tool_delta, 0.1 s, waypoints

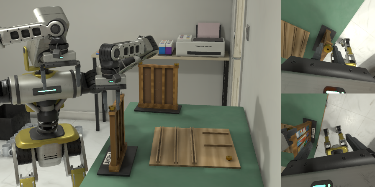R -293 388 1349, 0 100 0, -94 0 -34, 110. L -114 481 1364, 0 100 0, -99 0 -12, 33. Base. Camera 762, 0 30 95, 100 1 0

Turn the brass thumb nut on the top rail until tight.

R500500500 L499500499500500398500 B500500500
